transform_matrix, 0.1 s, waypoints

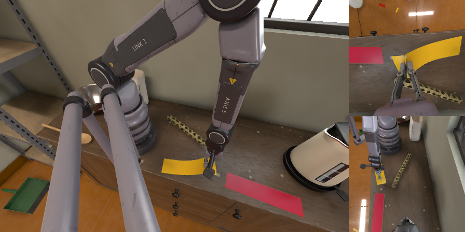R 211 -267 72, 0 0 -100, -87 49 0, 2. Camera 12 -427 566, 27 62 -73, 92 -40 0
matrix: -0.486 -0.874 0.004 0.211 -0.874 0.486 -0.002 -0.267 -0.001 -0.005 -1.000 0.072; gripper: 0.002

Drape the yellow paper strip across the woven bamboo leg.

matrix: -0.485 -0.874 0.007 0.211 -0.874 0.485 -0.001 -0.268 -0.003 -0.006 -1.000 0.070; gripper: 0.004
